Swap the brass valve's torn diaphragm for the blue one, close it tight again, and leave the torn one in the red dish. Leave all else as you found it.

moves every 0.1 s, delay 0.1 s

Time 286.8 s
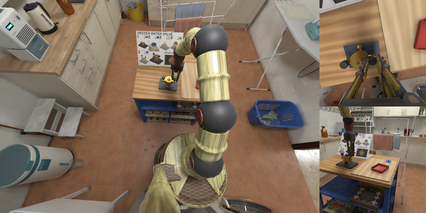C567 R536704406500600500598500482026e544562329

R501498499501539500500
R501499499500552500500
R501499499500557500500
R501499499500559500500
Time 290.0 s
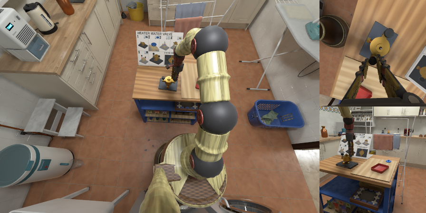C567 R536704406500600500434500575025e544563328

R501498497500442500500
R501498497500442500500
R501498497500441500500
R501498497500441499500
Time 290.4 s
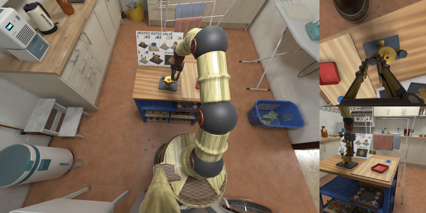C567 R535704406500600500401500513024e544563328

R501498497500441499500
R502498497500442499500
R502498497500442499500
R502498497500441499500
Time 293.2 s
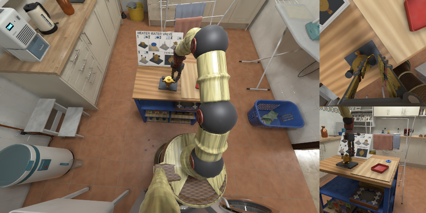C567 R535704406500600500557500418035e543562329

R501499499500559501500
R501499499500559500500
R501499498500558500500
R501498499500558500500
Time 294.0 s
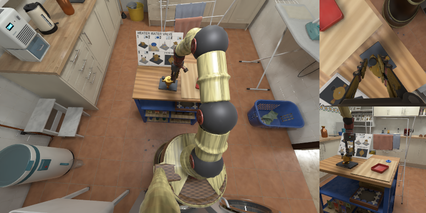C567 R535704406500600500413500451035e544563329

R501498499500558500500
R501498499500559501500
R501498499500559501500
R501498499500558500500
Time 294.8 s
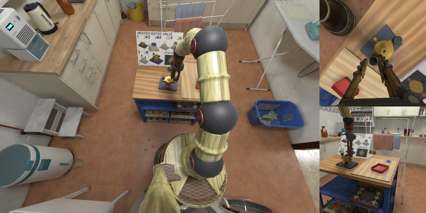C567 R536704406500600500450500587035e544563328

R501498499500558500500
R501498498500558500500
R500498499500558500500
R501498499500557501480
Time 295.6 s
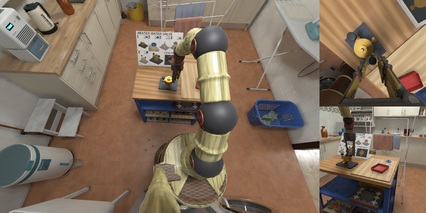C567 R536704406500600500567500574026e544563328

R501499499501460500500
R501498499500448500500
R501498499500442500500
R501498498500441500500
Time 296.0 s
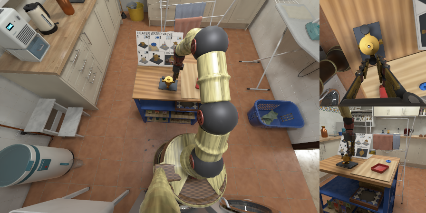C567 R536704406500600500501500600025e544563328

R500498498500441499500
R500498498500442499500
R500498497500442500500
R501498497500441500500
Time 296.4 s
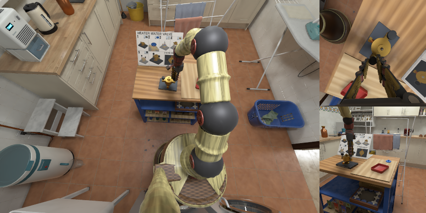C567 R535704406500600501427500568025e543563328

R501498497499441500500
R501498497499441500500
R501498497499442499500
R501498496500442499500
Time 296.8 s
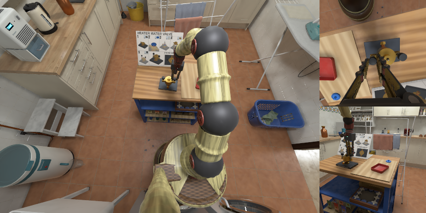C567 R535704406500600501400500501025e544563327

R502498496500442499500
R502498496499441499500
R502498497499441498500
R502498497500441498500
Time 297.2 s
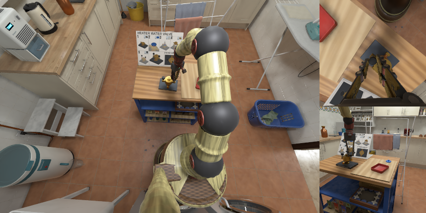C567 R535703406499600500440500420025e544563327

R502498497500442499500
R503498497500442499500
R503498497501441499500
R503499498500441499500
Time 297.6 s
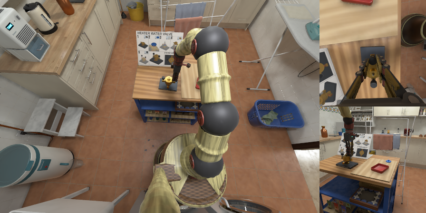C567 R535703406499600501519501402025e544563328

R503499498500442499500
R502499498500442499500
R502499498500441499500
R502498499500443499500
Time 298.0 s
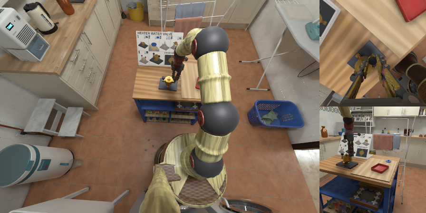C567 R535703406499600500579501439025e544563328

R502498499500452499500
R502498499500464499500
R502497499501479499500
R502496499
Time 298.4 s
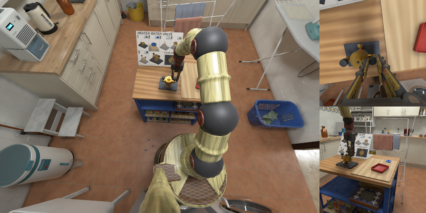C567 R536703406500600500599500488025e544563328

R502496499500499500500
hold
hold
hold
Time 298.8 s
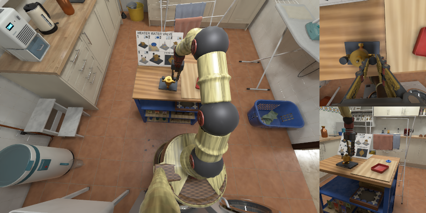C567 R536703406500600500599500489025e544563328

R501494499501508500500
R501490500501517500500
R502485506500529500500
R503485512500538500500
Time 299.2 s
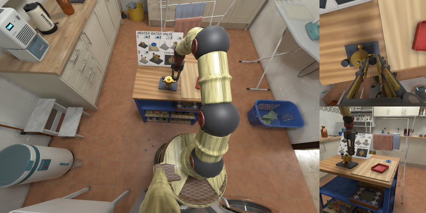C567 R536700407500600500594500467025e544562327

R503489521500546500500
R504497525500550500500
R504503527500551500500
R504507526501551500500
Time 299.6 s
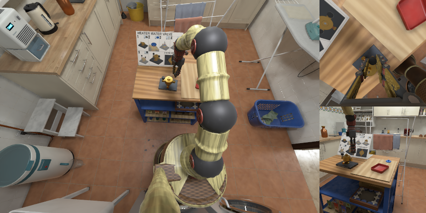C567 R537699418500600499545499411025e544567332

R504509524501552500500
R504511523501552501500
R504513522501552501500
R504517520501552500500
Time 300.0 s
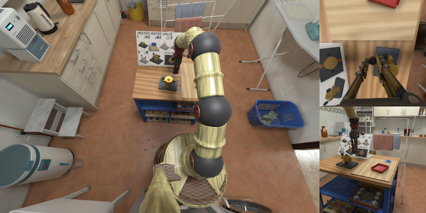C567 R538704427500600500481500402025e545576339

R503519518501552500500
R502521516501551500500
R502522513501551500500
R502522510501549500500
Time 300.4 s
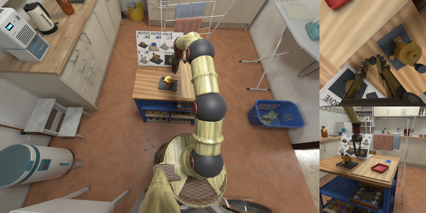C567 R539713434500600500420500440025e545587344

R502520506501543501500
R502518502501536501500
R501514500501525500500
R501509499500516500500
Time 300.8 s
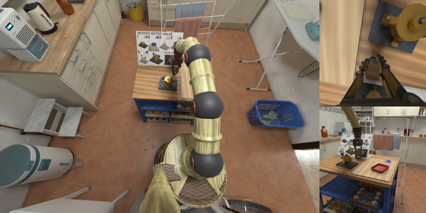C567 R539722436500600500401500489025e545594347

R500506498
R501503499
R501500499501500500500
hold
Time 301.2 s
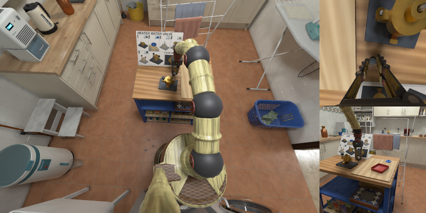C567 R539723436500600500400500493025e545596348

hold
hold
R501498499500500500510
R501497499500500500509
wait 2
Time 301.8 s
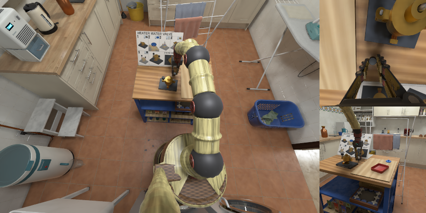C567 R539723436500600500400500494026e545595347

hold
hold
hold
R501497498500501500500
R501493498500507500500
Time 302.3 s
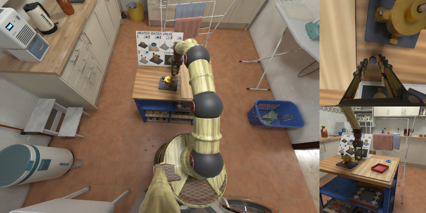C567 R539723436500600500400500494034e545595347

R500487498500515500500
R498479497500526501500
R496473494500536501500
R492468491500545500500
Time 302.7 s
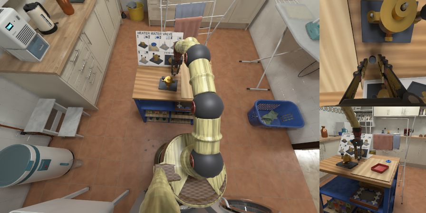C567 R538716435500600500404500528034e545590345

R488468487500550500500
R484469484500552500500
R483472482500552501500
R481475480499552501500
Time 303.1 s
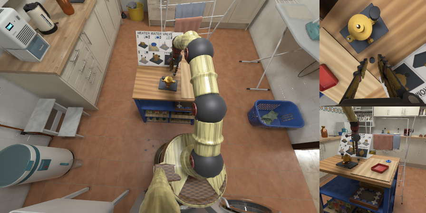C567 R533705430500600501439500579034e542578339

R479478478499552501500
R477481477499552501500
R476483476500552500500
R477486475500551500500
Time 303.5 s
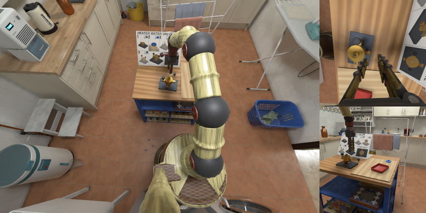C567 R523697422500600501508499600034e537569333

R477489476500549501500
R480494479499543501500
R482499482499537501500
R487503486499530501500
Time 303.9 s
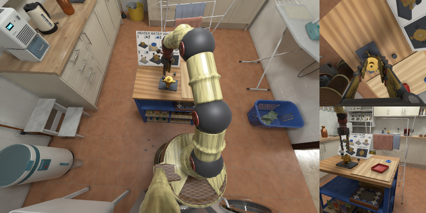C567 R514694413500600500568499574034e533564328

R491505489500524501500
R496505493500516500500
R499504496500510500500
R500502498
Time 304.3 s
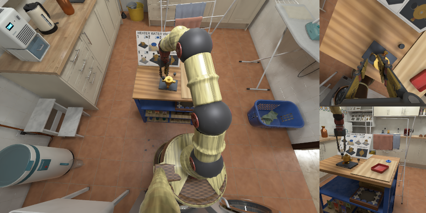C567 R511697409500600500587500550034e532564327

R501501499
R501499499500500500500
hold
hold
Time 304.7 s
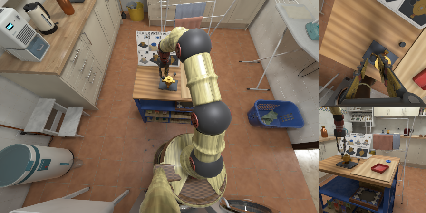C567 R511697409500600500588500547034e532564327

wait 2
R502506498
R502513498
R502516498
R501512500500500501481
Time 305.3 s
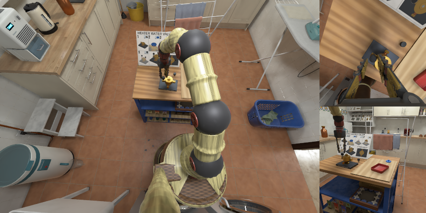C567 R511701409500600500588500548034e531567329

R501507499
R501503499
hold
R501498499501498500500
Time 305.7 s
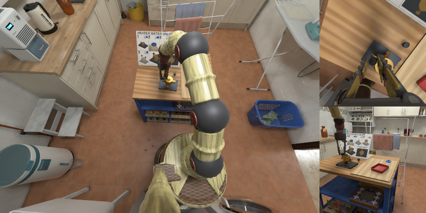C567 R511705409500600500588501548026e531568330

R501498499501488500500
R501498499500475500500
R501498499500459499500
R501498499501448499500
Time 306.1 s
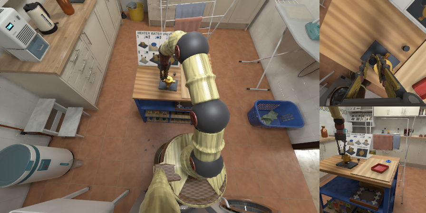C567 R511705409500600500574500567025e531568330

R501498499501443500500
R500498498501442500500
R500498498501442500500
R500498498501442500500
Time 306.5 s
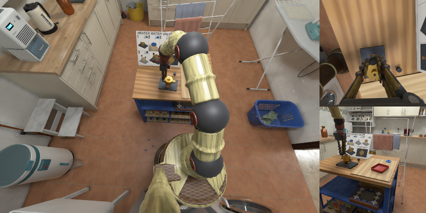C567 R511705409500600500493500600025e531568330

R500498498501442500500
R500498497500442500500
R500498497500442500500
R500498497500442500500
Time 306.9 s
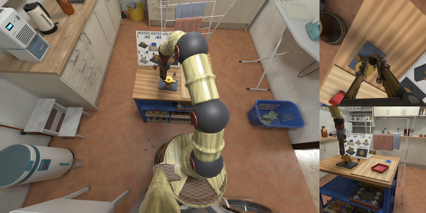C567 R511705409500600500428500570025e531568329

R501498497500442500500
R501498497500443500500
R501498496499443500500
R501498496499442500500
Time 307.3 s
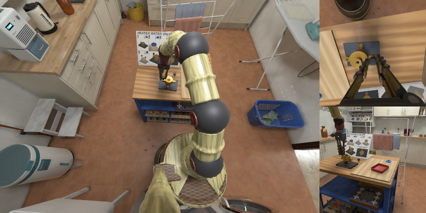C567 R511705409500600501400500496025e531568329

R501498496499442499500
R501498496500442499500
R502498496500442499500
R502498496500442499500
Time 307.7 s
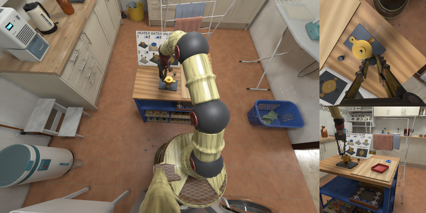C567 R511705409499600500444500417025e531568329

R502498497500442499500
R502498497500442499500
R502498497501442499500
R502498497501442499500
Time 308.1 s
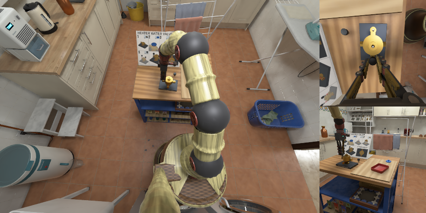C567 R511704409499600500523500403025e532568329

R502498498501442499500
R502498498501442500500
R502498498500442500500
R502498498500444500510
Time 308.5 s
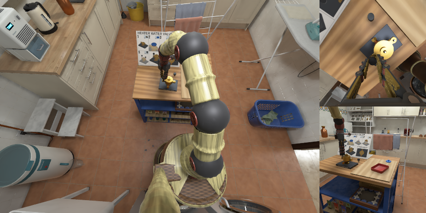C567 R511704409500600500581500442025e531568330

R502498498501453500509
R502498499501466500500
R502498499500492500500
R502498499500518500500
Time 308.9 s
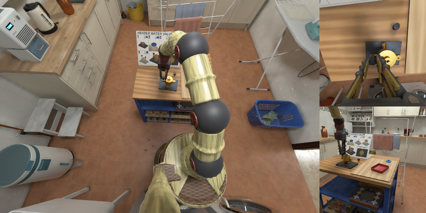C567 R511704409500600500600500497028e531568329

R501498499500540500500
R500499498500553500500
R500498499500558500500
R501498499500559500500
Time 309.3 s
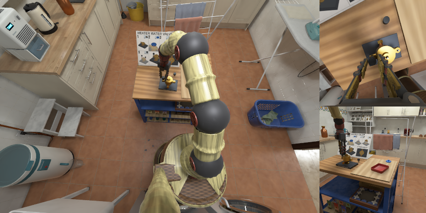C567 R511705409500600500581500442034e531569330

R501498499500558501500
R501499498500558501500
R501498499500559500500
R501498499500559500500
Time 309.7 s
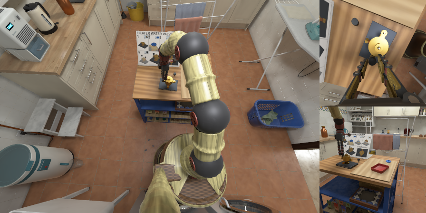C567 R511705409500600500512500401034e531568330

R501498499500558500500
R501498499500558500500
R501498499500559500500
R501498499500559501500
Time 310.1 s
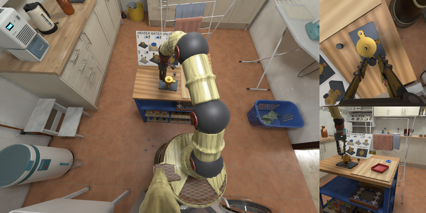C567 R511704409500600500434500425034e531568329

R501498498500558501500
R501498499500558500500
R501498499500559500500
R501498499500559500500
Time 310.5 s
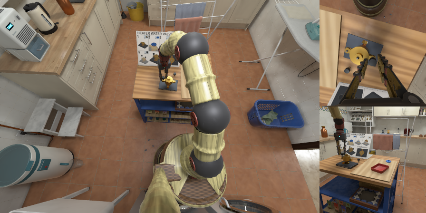C567 R511705409500600500400500498034e531569330

R501498499500558501500
R501498499500558501500
R501498499500559500500
R501498499500559500500
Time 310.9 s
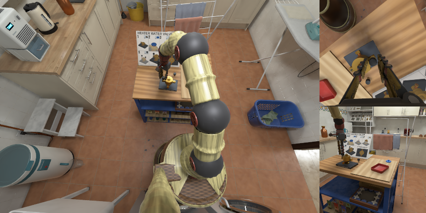C567 R511705409500600500431500573034e531569329

R501498499500558500500
R501498498500556501481
R501498498500548500500
R501498499500537500500
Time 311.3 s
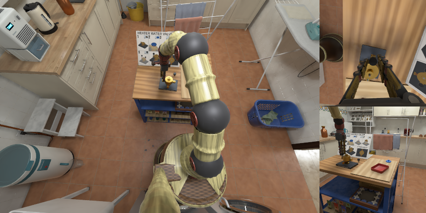C567 R511704409500600500505500600034e531569329

R501498499501521500500
hold
hold
R501498498
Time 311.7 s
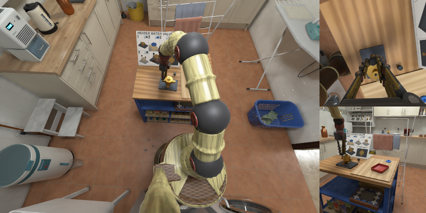C567 R511704409500600501531499595025e531568329

hold
hold
R501498498500487500500
R501498498500472500500
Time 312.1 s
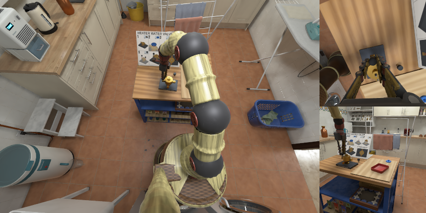C567 R511704409500600501530499595025e531568329

R501498498500457500500
R501498498500447500500
R501498498500442500500
R501498498500440499500
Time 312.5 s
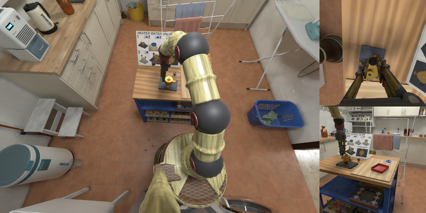C567 R511704409500600500459499591025e531568329

R501498498500440499500
R501498498500440499500
R501498498499440500500
R501498497500440499500
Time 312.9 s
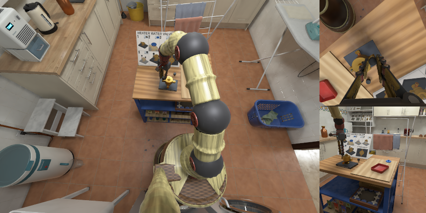C567 R511704409500600501408499540025e531568329

R501498497500441499500
R501498497500441499500
R501498497499440499500
R501498497500440499500
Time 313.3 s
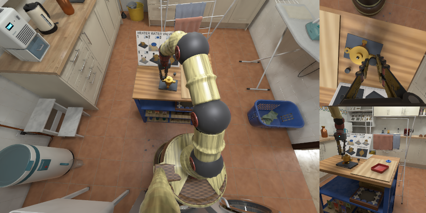C567 R511704409499600501408499460025e532568329

R501498497500440499500
R502498497500440499500
R502498497501440499500
R502498497501440499500
